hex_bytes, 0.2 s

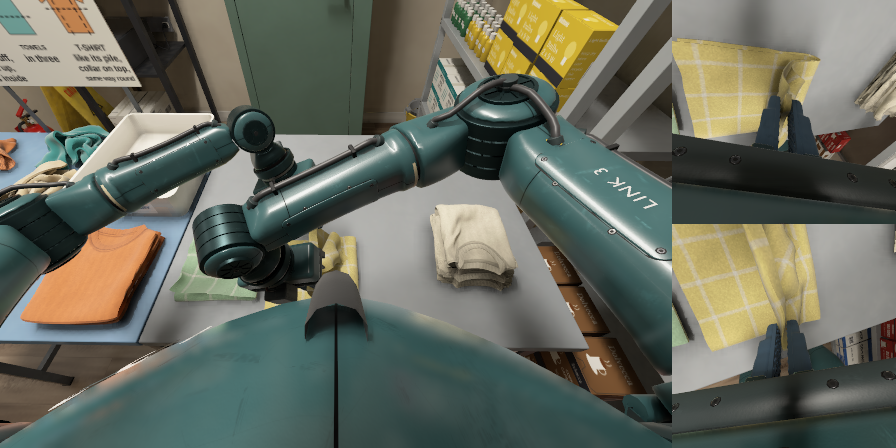R -43 427 201, 32 92 21, 95 -32 -3, 9. L -44 427 329, 40 90 -16, 91 -40 3, 10. Base. Head 0 53. Camera 1346, 0 79 61, 100 0 0

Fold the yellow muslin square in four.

7E76E38597A57E27F0F3C80D6E284474D7C480EF24800800800800800
